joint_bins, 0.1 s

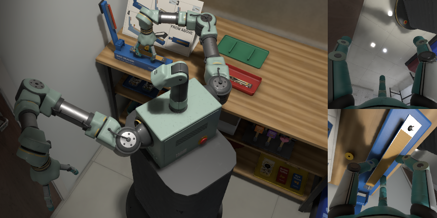R joints 96 35 -93 86 -121 111 75, 554 -204 864, -1 -1 -100, -50 87 0, 52, tips 0 -19 147, 35 22 147, -34 22 146. L joints 116 31 45 124 10 125 58, 47 504 1051, 0 0 -100, 0 -100 0, 142, tips 0 82 147, 71 -41 147, -71 -41 147. Torso joints 242. Camera -587 496 2187, 49 -34 -80, -57 -82 1

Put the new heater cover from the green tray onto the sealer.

128 128 128 129 128 128 128 104 128 127 128 129 129 128 127 129 128 128 128 128 128 128 128 128 255 128 128 128 128 128 128 128 128 128 128
